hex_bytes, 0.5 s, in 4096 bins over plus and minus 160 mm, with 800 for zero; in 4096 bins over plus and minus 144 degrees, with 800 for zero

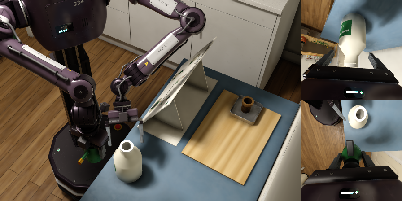R -197 1179 720, 1 100 0, 89 -1 -46, 60. L -103 1328 851, 9 64 -76, 99 -1 11, 110. Base. Camera 1487, -1 79 62, 100 1 0

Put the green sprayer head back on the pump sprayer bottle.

8008008008008008008A397C80C8107FC76F7F600B800800800
